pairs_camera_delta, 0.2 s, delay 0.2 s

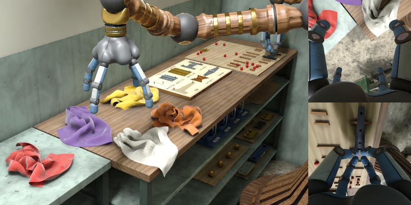R 664 -304 2277, 1 91 41, 21 40 -89, 16, tips 0 -17 179, 17 0 179, 0 18 179, -18 0 179. L -110 -25 1184, -2 90 43, 49 -36 79, 195, tips 0 110 179, 110 0 179, 0 -110 179, -110 0 179. Base. Camera 746, 2 -90 -43

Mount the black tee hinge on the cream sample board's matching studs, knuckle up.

R: position x=+0 y=+6 z=+1 rotation rx=+0.0 ry=+0.5 rz=+0.2 grip=+1 thumb thumb_x=+0 thumb_y=+1 thumb_z=+0 index index_x=-1 index_y=+0 index_z=+0 middle middle_x=+0 middle_y=+0 middle_z=+0 ring ring_x=+0 ring_y=+0 ring_z=+0 | L: position x=+0 y=+0 z=+0 rotation rx=+0.0 ry=+0.0 rz=+0.0 | base forward=+0 left=+0 turn_left=+0.0
